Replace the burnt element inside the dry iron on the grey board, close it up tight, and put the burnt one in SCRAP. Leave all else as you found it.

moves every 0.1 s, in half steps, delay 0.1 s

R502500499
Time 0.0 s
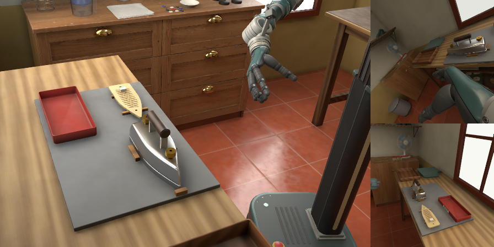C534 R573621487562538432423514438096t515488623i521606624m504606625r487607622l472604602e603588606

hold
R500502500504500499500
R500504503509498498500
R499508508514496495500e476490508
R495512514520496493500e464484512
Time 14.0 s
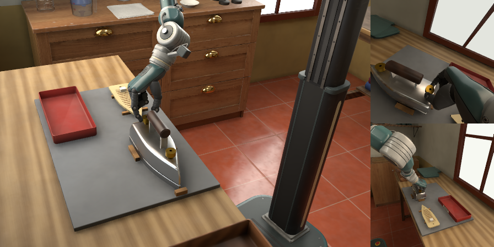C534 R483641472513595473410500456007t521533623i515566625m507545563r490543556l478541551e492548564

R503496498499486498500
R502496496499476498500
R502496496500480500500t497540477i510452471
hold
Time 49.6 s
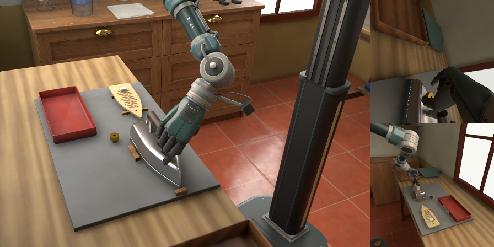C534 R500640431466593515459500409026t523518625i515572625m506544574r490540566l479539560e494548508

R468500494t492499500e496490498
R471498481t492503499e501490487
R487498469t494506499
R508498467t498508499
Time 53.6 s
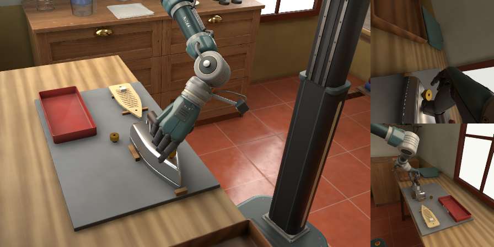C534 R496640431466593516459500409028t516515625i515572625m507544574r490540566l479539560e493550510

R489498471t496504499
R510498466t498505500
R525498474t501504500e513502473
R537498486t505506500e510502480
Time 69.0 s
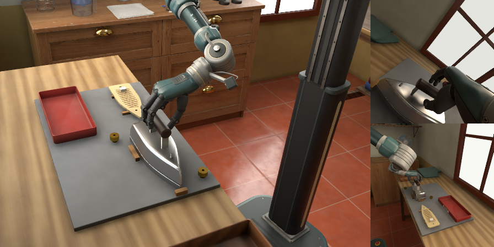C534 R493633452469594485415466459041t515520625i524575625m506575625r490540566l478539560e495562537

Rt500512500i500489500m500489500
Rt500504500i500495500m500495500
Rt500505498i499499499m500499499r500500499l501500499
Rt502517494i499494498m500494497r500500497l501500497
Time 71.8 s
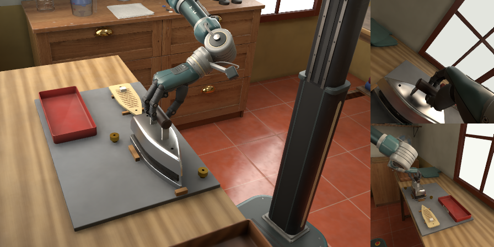C534 R493624452469594485415466459022t515529624i524566625m506566625r490542556l478542551e493558539

R504454499
R504466499
R503480500
hold
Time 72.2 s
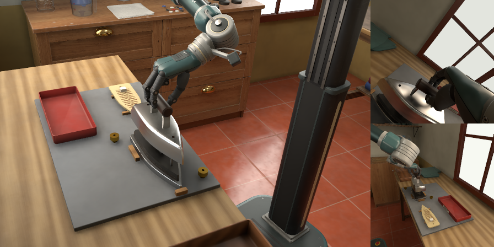C534 R493617452470594485415466459022t515529624i524566625m506566625r490542556l478542551e491555539

hold
hold
R504496499
R502496499
R492496496
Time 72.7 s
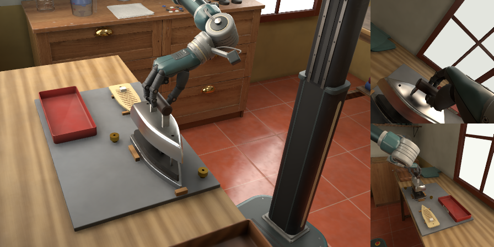C534 R493617452470594485415466459022t515529624i524566625m506566625r490542556l478542551e491555539

R476496491
R453496483e490482497
R432498475501500502500e488476494
R415496468e488476491
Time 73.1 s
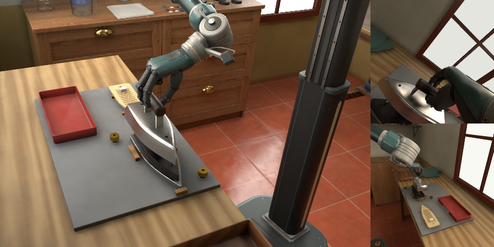C534 R486617449469594485415466459022t516529624i524566625m506566625r490542556l478542551e489552539

R407496464e489478488
R401494463e490480483
R402496465e492482476
R402496465501500502500e495484469
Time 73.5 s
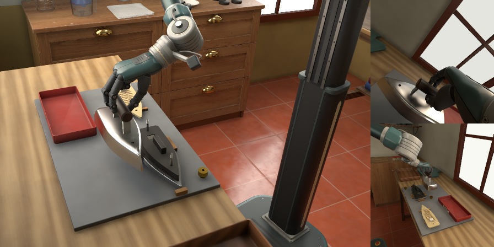C534 R465617442469594486415466459022t516529624i524566625m506566625r490542556l478542551e488548535

R408500466t501526491r500501500e497490462
R421510471e502500462
R442524478e507508465
R468542486e514524465
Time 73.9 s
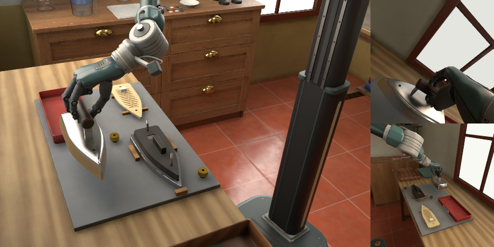C534 R447619436469594487416466459022t515529624i524566625m506566625r490543556l478542551e488548528

R488558494e520532470
R502564499e523536473
R503556500e521532475
R506544501e516526478
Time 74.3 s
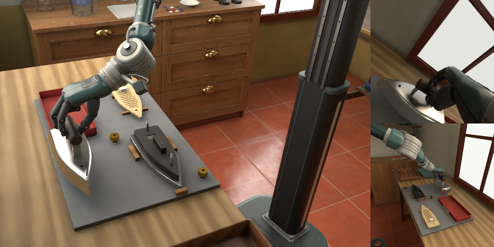C534 R443631434469594486416466458022t515529624i524565625m506566625r490543556l478542551e492554523

R506530501
R504516499500502500500
R504506499
R504502499
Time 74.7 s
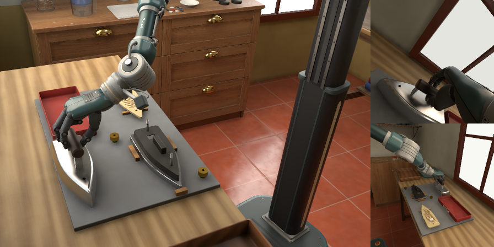C534 R443638434469594487415466459022t515529624i524565625m506566625r490543556l478542551e494557521

R503502500t502520493i499490497m500490496
Rt501507498i500497499m500497499
Rt500499500i500501500m500501500
Rt500498500i500501500
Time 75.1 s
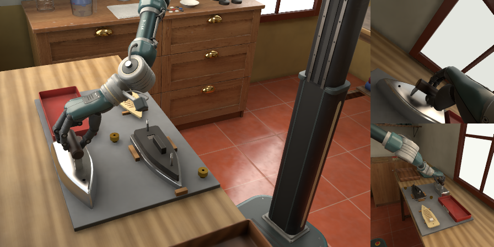C534 R443638434469594486415466459023t515529624i524566625m506567625r490543556l478542551e494557521

Rt500498500i500501500m500501500
Rt500498500i500502500m500502500
Rt500494500i500506500m500506500r500499501l500499501
Rt500489500i500511500m500511500r500498504
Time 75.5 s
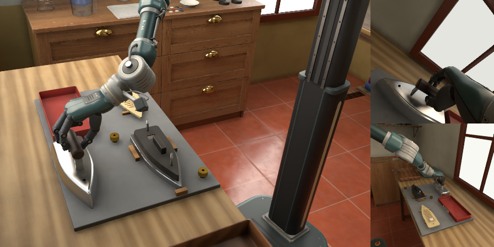C534 R443638434469594487415466459028t515526624i524569625m506569625r490543556l478542551e494557521

Rt500487500i500512500m500512500r500499504l501498505
Ri500507500m500507500r500499507l501499503
Ri500503500l501499506
Rr500499505
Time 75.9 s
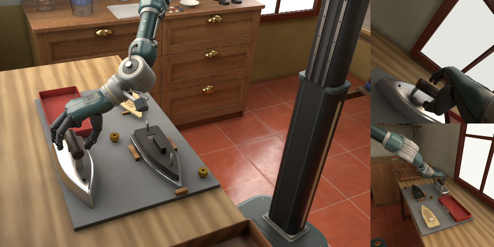C534 R443638434469594487415466459054t515513624i524581625m506581625r490540563l479540556e494557521

Rr500500502l500499504
Rr500500501
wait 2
R503488500
R504478502
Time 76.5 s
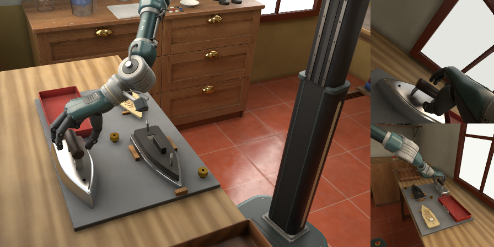C534 R443638434469594487415466459054t515512624i524581625m506581625r490540566l478539560e494557521

R511464505
R522456506502500496500t500498500i500503500m500503500
R541454515504500492500t500492500i500509500m500508500
R561460522505498489500t500487500i500513500m500513500e479472533
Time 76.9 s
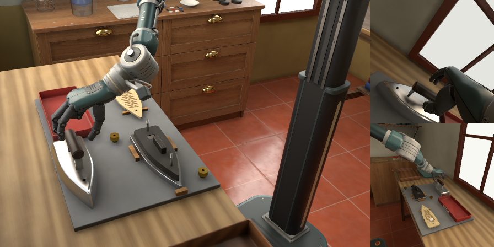C534 R447630436471595488414469459060t515509624i524585625m506585625r490540566l478539560e491553526

R584476533507500485500i500511500m500511500e486480538
R597488538508500484500e492490536
R608498542509500481500e496498535
R608500542509500481500e498500531
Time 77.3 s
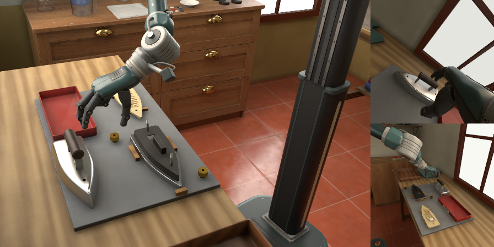C534 R466626444482598492412480458082t515499624i524595626m506595625r490540566l478539560e488550534

R607504541509500481500e501502524
R600510538509500481500e503506520
R583522531508500484500e507514512
R562534524506500488500e509520506
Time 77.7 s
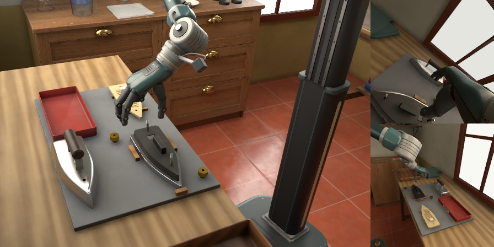C534 R486629452494600497410493457082t515499624i524595626m506595625r490540566l478539560e489552539

R539544513e512522499
R522548506502500496500
R508538501
R504526499
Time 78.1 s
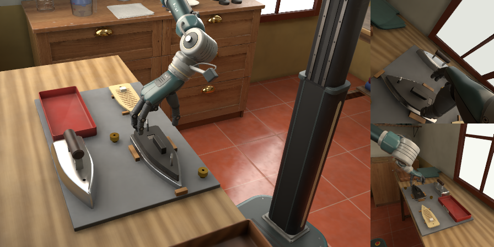C534 R492638454498600499410497457082t515499624i524595626m506595625r490540566l478539560e491556538

hold
R503504500
R503500500
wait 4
R503504500
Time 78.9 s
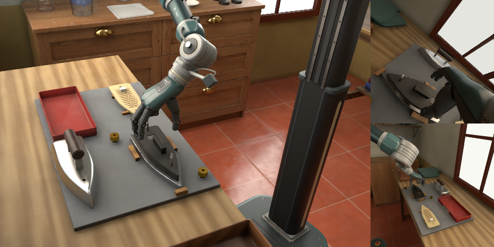C534 R491639454498600499410497457082t515499624i524595626m506595625r490540566l478539560e492557538

R504512499
R504524499
R504532499
R504536499
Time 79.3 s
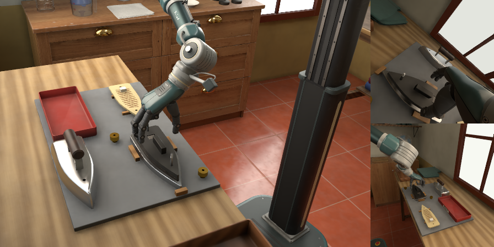C534 R492644454498600499410497457082t515499624i524595626m506595625r490540566l478539560e493559537

R504536499500498500500e508512491
R504530499e506508491
R503524500
R503516500
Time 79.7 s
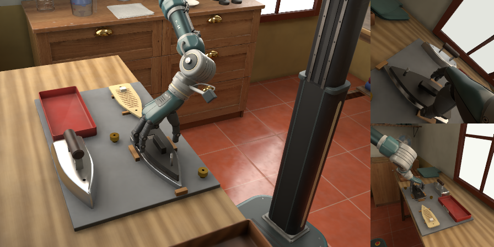C534 R492650454498600499410498456082t515499624i524595626m506595625r490540566l478539560e495562535

R503508500
hold
hold
Rt500504500i500498500m500497500
Rt500509500i500492500m500492500
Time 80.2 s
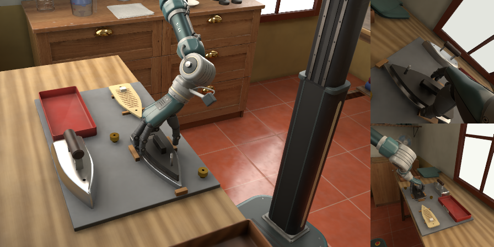C534 R492652454498600499410498456081t515499624i524595626m506595625r490540566l478539560e496562535

Rt500513500i500488500m500488500
Rt500512500i500489500m500488500
Rt501508500i499497500m500496499
Rt502529497i498488500m500488498r500500498l500501498
Rt504548488i498478498m499478495r500500497l501500497
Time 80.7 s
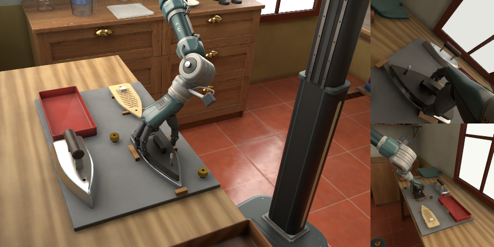C534 R492652454498600499410498456068t515506624i524588625m506589626r490540566l478539559e496562535

Rt505553484i498473497m499474494l501501497
R502500499t505553483i498471496m499471493r500500497l501501497
Rr500500497
Rl500500498
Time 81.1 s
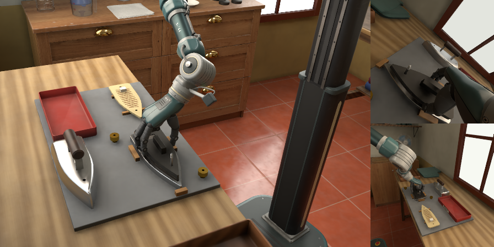C534 R492652454498600499410498456065t515509625i524588625m506589625r490540562l479540555e496562535

Rr500500497l500500498
hold
Rt504552483m500471493r500501497l500501498
hold
hold
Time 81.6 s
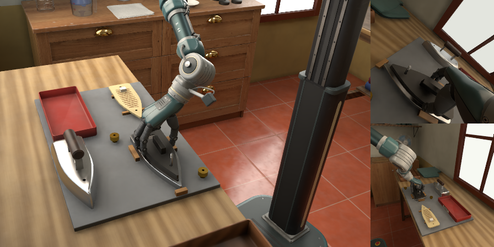C534 R492652454498600499410498456065t515509625i524588625m506589625r490541558l479541552e495562535

R503498500r499501499l500501499
R503496500
R503490500
R503484500r500501499
R502474499
